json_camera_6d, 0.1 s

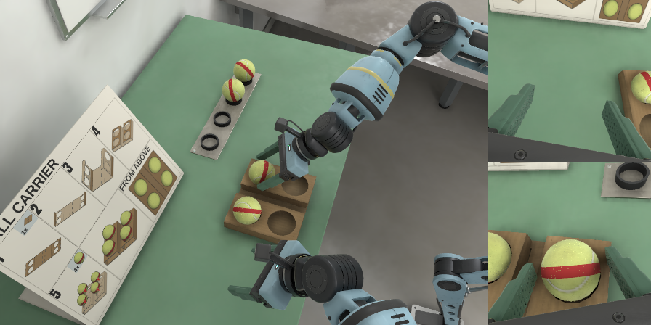R 46 21 1057, -71 42 57, 1 -80 60, 80. L 6 207 811, -62 15 77, 50 -68 53, 79. Base. Camera 904, -1 -60 -80
{"right": {"position": [0.046, 0.021, 1.057], "rotation": [-0.707, -0.425, -0.565, 0.005, -0.802, 0.597], "gripper": 0.080}, "left": {"position": [0.006, 0.207, 0.811], "rotation": [-0.608, -0.714, -0.347, 0.500, -0.684, 0.530], "gripper": 0.079}, "base": [0.000, 0.000, 0.000]}

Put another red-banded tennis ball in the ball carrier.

{"right": {"position": [0.048, 0.019, 1.054], "rotation": [-0.707, -0.425, -0.565, 0.005, -0.802, 0.597], "gripper": 0.080}, "left": {"position": [0.006, 0.206, 0.811], "rotation": [-0.608, -0.714, -0.347, 0.500, -0.684, 0.530], "gripper": 0.079}, "base": [0.000, 0.000, 0.000]}
